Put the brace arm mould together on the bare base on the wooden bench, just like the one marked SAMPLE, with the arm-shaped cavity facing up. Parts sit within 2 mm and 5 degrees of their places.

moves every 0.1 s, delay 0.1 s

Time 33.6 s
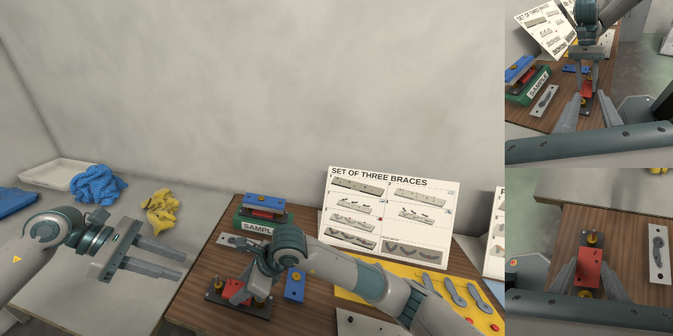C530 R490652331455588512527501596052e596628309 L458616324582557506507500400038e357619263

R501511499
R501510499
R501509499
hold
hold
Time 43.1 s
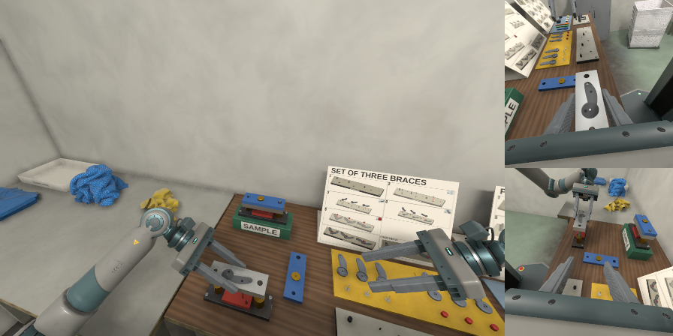C530 R569616323421557521527501596067e668554240 L492636330579557478473500404056e388635288

L499510499
L499512499501501499500
L499513499
L499513499
L499512499e504507494
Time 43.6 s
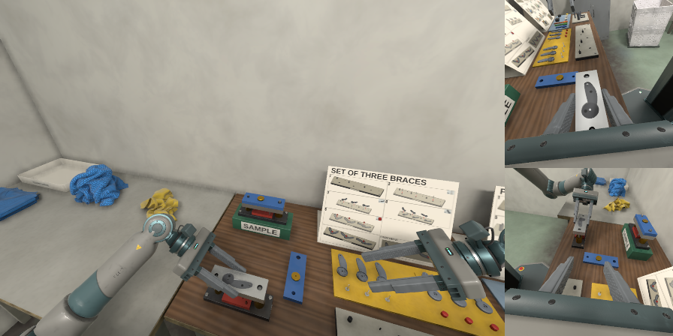C530 R569616323421557521527501596067e668554240 L492642330579557477472500404056e388637286

L499511499
L499509499
L499508499
L499505499
hold
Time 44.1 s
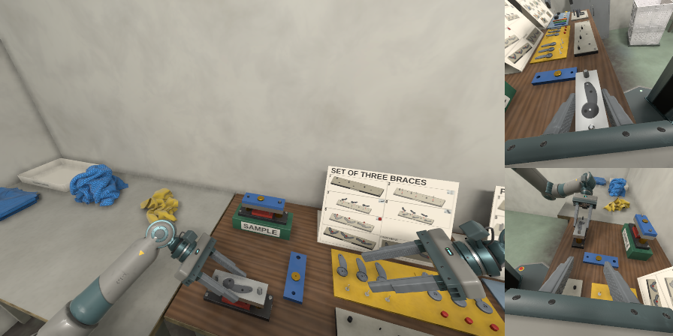C530 R569616323421557521527501596067e668554240 L492647330579557477472501404056e389639283

hold
L499500499500500500514
hold
hold
hold
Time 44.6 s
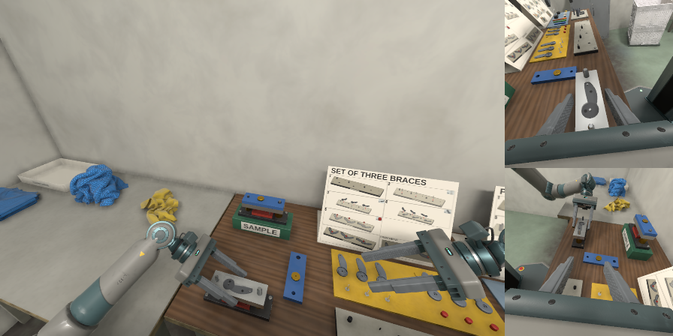C530 R569616323421557521527501596067e668554240 L492648330579557477472501404070e389640283

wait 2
L499489499
L500477500500499501500
L503464501501497503500
L506459501502495506500
L509465503503491510500
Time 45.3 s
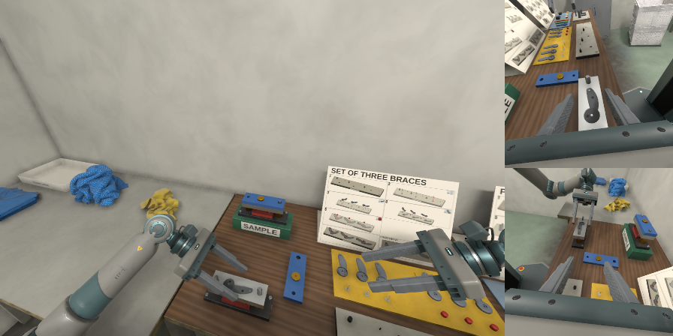C530 R569616323421557521527501596067e668554240 L493640330578559479474500403070e389637286

L511477504503488514500
L512488504502485517500
L512494505502484517500
L513497505502483517500
L514500505501482516500
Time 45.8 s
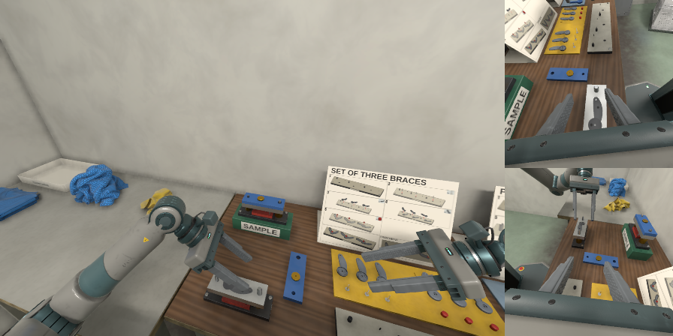C530 R569616323421557521527501596067e668554240 L498633332567574493491500400070e392629298

L516501505500480514500e534494525
L517503505499479511500
L519505505499477508500
L521506505499476505507e529501513
L521507505500476502500e524499511
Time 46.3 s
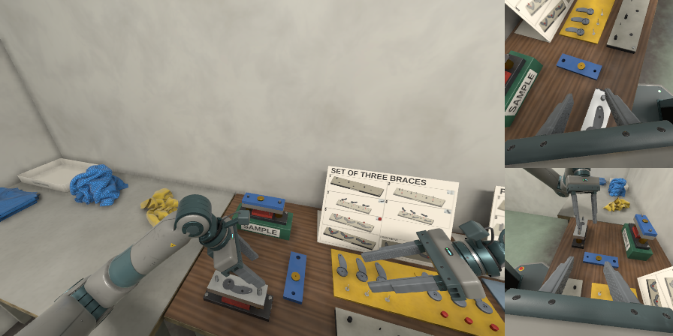C530 R569616323421557521527501596067e667554240 L506634335550586512524500403074e405627308

L521507505500476501500e520494513
L521507505500476500500e521492513
L521507505500476500500e521488516
L521508504500476500500e521484518
L521507504501476499500e522480520
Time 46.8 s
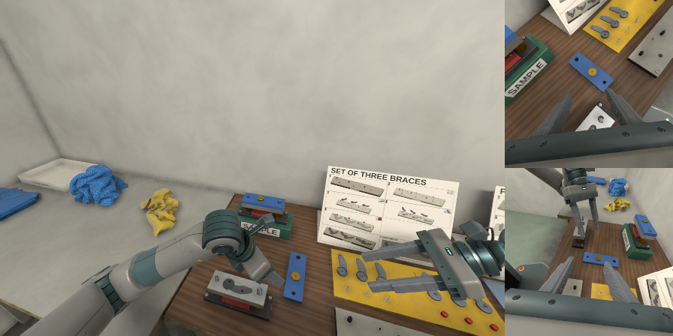C530 R569616323421557521527501596067e667554240 L515638338541587528557500418077e415624314

L521507505502476497500e520479518
L520506505505477495500e519481516
L518505506508479493500e517483513
R499499498 L517505506510480492500e518485512
L516504506512481492500e519485512
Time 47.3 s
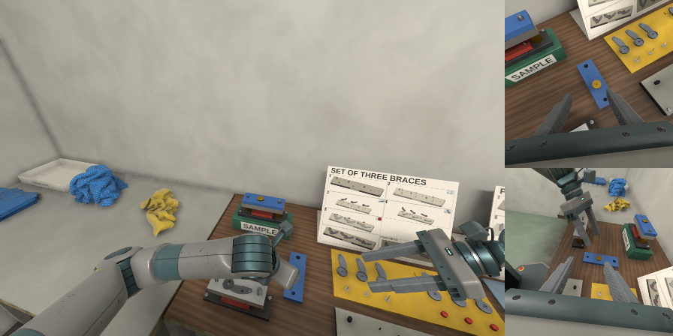C530 R569616323421557521527501596067e667554240 L524641340533582546581501442077e423616321

L515503506514482491500e523485511
L515503506515484492500e527483512
L516504506516485493500e534464520
L518508507513488494500e540450524
L519511509511491496500e543446522
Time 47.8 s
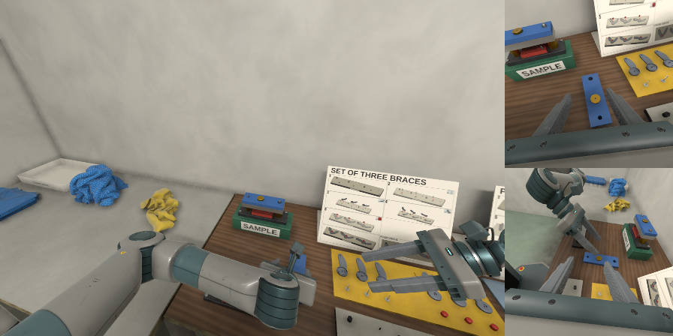C530 R569616323421557521527501596067e667554240 L531643343527566570593500464077e434609327

L514514509e532461514
L509512508e520476507
L503508504e508489503
Le503496501
L499501499
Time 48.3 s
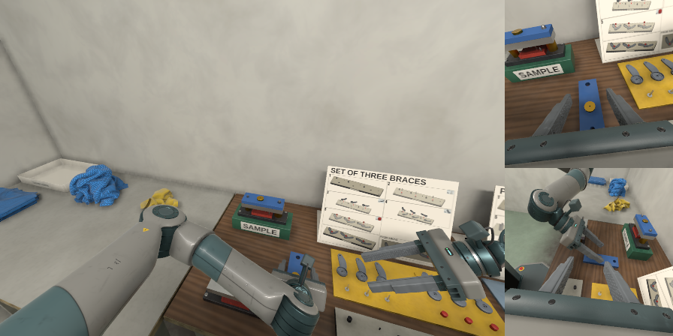C530 R569616322421557521527501596067e667554240 L536648347524560576595500470077e446593333

L499500499500500500500
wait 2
L500505502e502498500
L501512505e504495501
L502518507500500499500e507491502
L503521507e509490502
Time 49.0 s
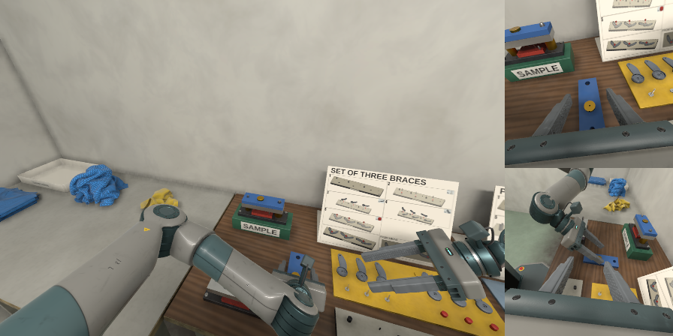C530 R569616323421557521527501596067e667554240 L537650348524560576595501470077e446593333

L502519506e510490502
L501517504e510492501
L500513502e508494501
L499509501e508495500
L499505500
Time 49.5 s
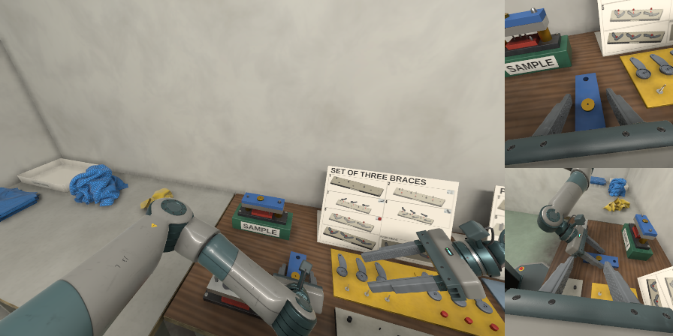C530 R569616323421557521527501596067e667554240 L538659350524560576595500470077e450589334

L499502499
hold
hold
L499499499500500500460
L499499499500500500460
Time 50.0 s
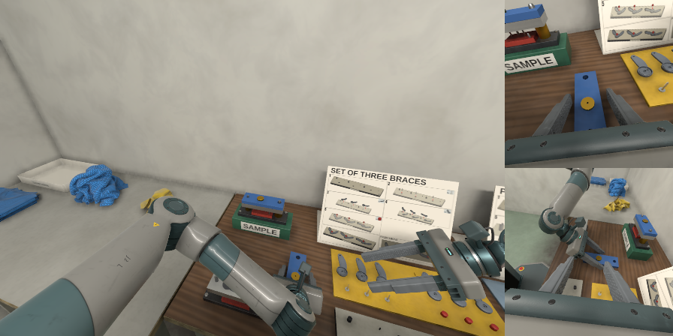C530 R569616322421557521527501596067e667554240 L538660351524560576595500470077e451588334

L499499499500500500460
L500499499500500500490
L500499499500500500490
L499499499500500500490
hold
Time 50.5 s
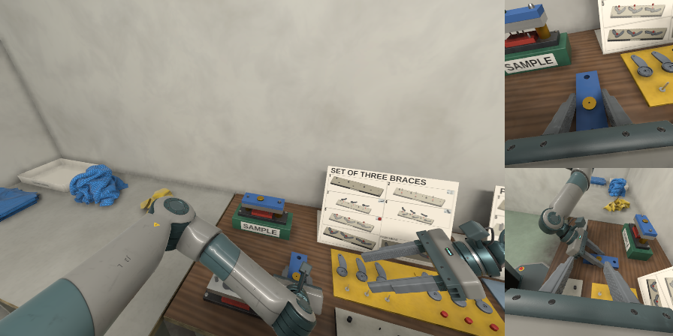C530 R569616323421557521527501596067e667554240 L538660351524560576595500470055e451588334

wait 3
L499489499
L498478499
L492465497498502500500
L485459494496504501500e480464508
L482465492491508503500
L482476491488512505500
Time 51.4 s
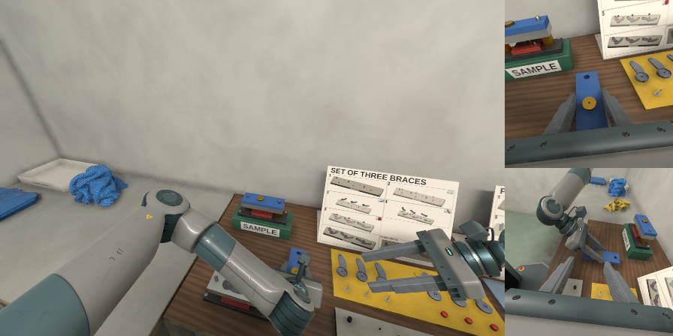C530 R568616322421557521527501596067e667554240 L535651350525563574595500468055e447581336

L484485491485515507500
L485490491485516507500
L485491491486517508500
L484492490487517508500e471464498
L483490490489519507500e473462496
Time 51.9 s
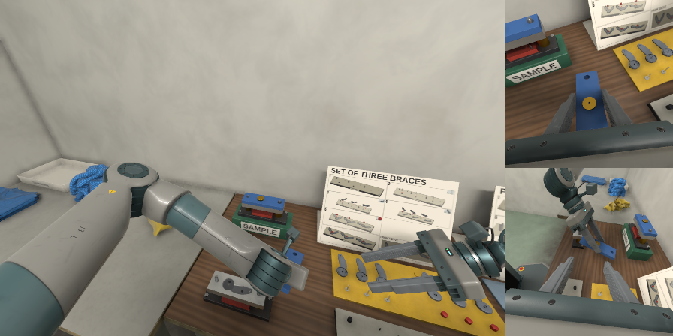C530 R569616322421557521527501596067e667554240 L529645346531578554586500449055e432565337

L482490490491520506500
L480489491494521505500
L479489491496522503500
L479488491498523502500
L479487491500524501500e467475489
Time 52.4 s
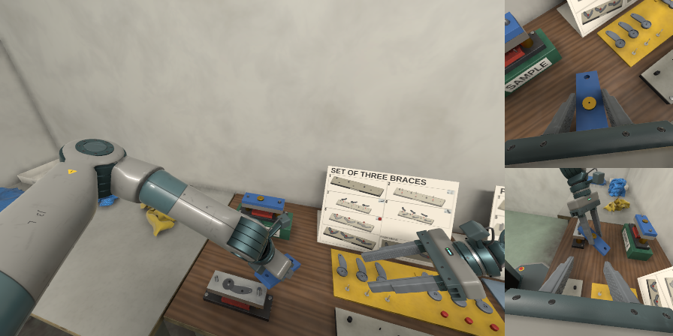C530 R569616322421557521527501596067e667554240 L521641342536587533568500426055e419551335

L479487491500524500500e470474488
L478487490500523500500e472474487
L478487491500523500500e475472486
L478487491500523499500e478472485
L479488491501523498500e478475485
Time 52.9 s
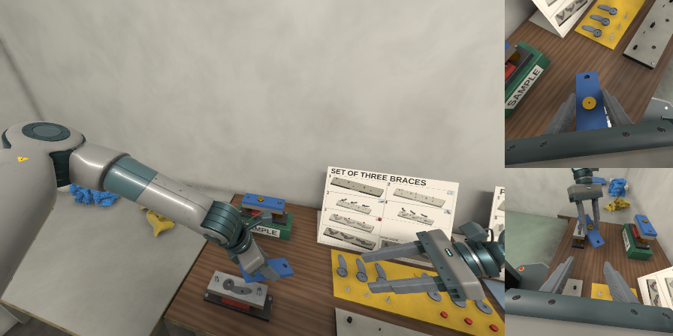C530 R569616322421557521527501596067e667554240 L513637339545587518538500407055e406541330

L479487491501522495500e475482484
L481487491502521492500
L483487492501520489500
L485487492501519486500
L486488492500518484500
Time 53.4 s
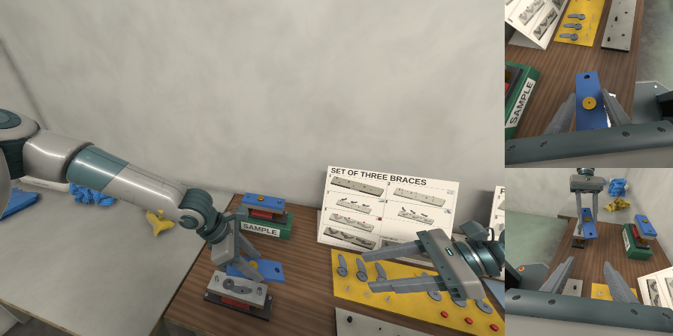C530 R569616323421557521527501596067e667554240 L505632335555583503506500400055e393535323

L487488492499517483500
L486489491498516483500
L481490490498515483500
L476494489497513484500
L477506490498509488500
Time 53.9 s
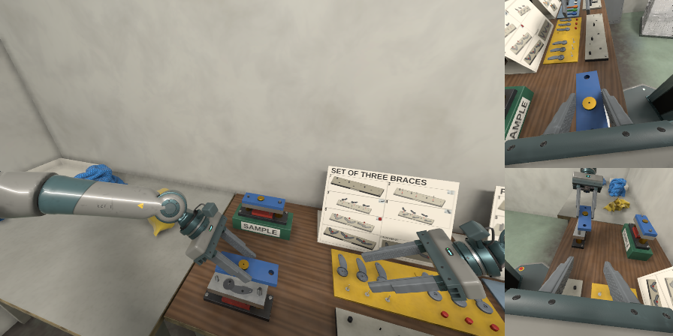C530 R569616323421557521527501596067e668554240 L499628332572568486481499402055e374557314

L481518493
L489523495
L495520498
L499512499
hold
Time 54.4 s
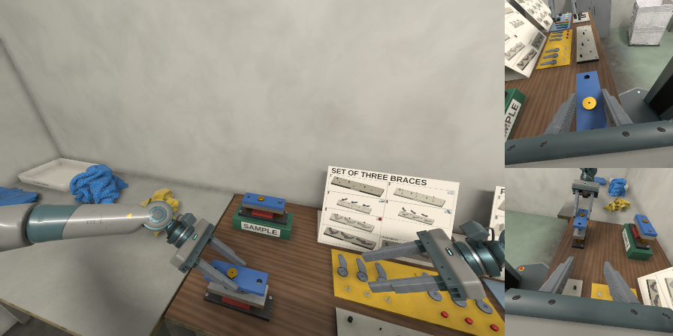C530 R569616323421557521527501596067e668554240 L492634330577560478473500404055e367571307

hold
hold
hold
L500502499
L501506499
L501508499
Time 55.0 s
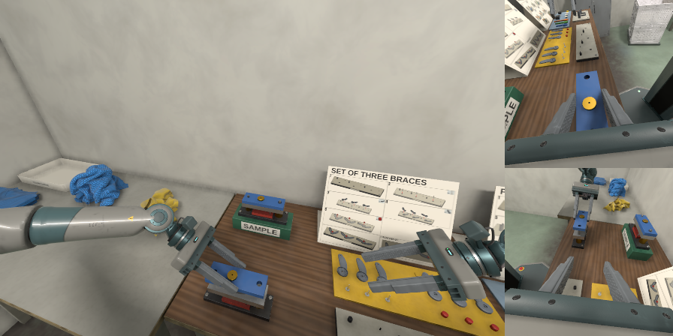C530 R569616323421557521527501596067e668554240 L492635330577560479473500404055e367572307

L500509499501501499500
L499510499
L499511499
L499511499
L499509499e504502503
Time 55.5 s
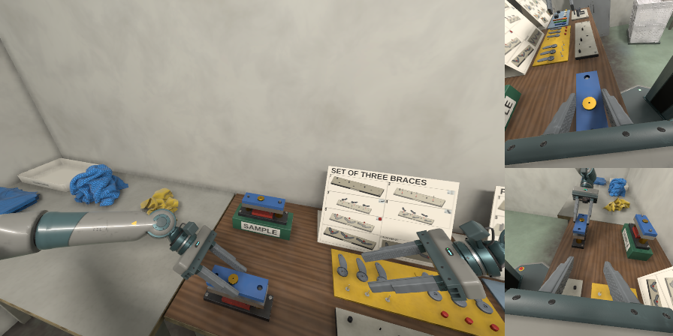C530 R569616323421557521527501596067e668554240 L493640330577560478472501404055e368576307

L499505499e504501503
Le502499502
hold
hold
hold
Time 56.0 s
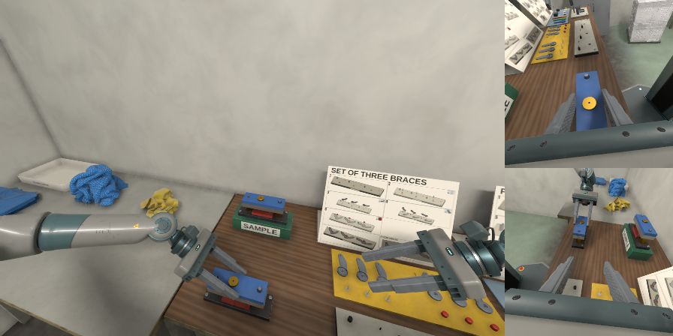C530 R569615323421557521527501596067e668554240 L493643330577560478472501404055e368576308

L500499499500500500515
hold
hold
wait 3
L496490499
L493479500
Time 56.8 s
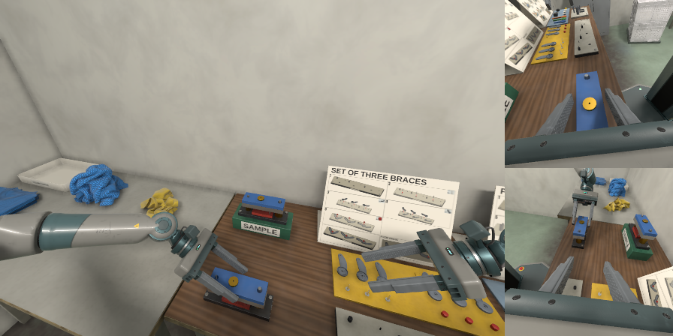C530 R569615323421557521527501596067e668554240 L493643330577560478472501404070e368576308

L486464501
L479454501
L471449500
L467449499500500500500
Re500503501 L467456499e479479477
